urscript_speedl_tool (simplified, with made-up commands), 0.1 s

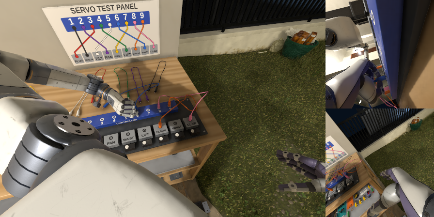R 351 419 120, -76 53 37, 51 15 85, 96, tips 15 -12 123, 21 106 124, 4 106 125, -13 107 122, -28 104 102. L -110 474 395, 89 41 20, -25 5 97, 0, tips 16 -35 106, 18 -57 108, 6 -45 62, -10 -43 56, -22 -42 51. Base. Head 40 50. Camera 526, 0 77 64, 100 0 0

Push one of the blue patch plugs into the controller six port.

right: speedl(in_tool([0.000, 0.000, 0.000, 0.00, 0.00, 0.00]), a=5)
right: rq_move(0)
right: set_thumb([0.000, 0.000, 0.000])
right: set_index([0.000, 0.000, 0.000])
right: set_middle([0.000, 0.000, 0.000])
right: set_ring([0.000, 0.000, 0.000])
right: set_little([0.000, 0.000, 0.000])
left: speedl(in_tool([0.019, 0.012, 0.001, 0.00, 0.00, 0.00]), a=5)
left: rq_move(255)
left: set_thumb([0.000, 0.000, 0.000])
left: set_index([0.000, 0.000, 0.000])
left: set_middle([0.000, 0.000, 0.000])
left: set_ring([0.000, 0.000, 0.000])
left: set_little([0.000, 0.000, 0.000])
set_base([0.000, 0.000, 0.00])
set_head([0.00, 0.00])
